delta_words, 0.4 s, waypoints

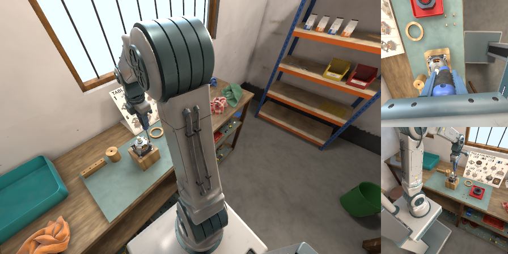R -202 479 478, 1 100 1, 71 0 -70, 31. Base. Camera 781, 0 73 68, 100 0 0

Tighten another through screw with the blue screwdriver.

R down 6 ccw 33 close 10 B500500500
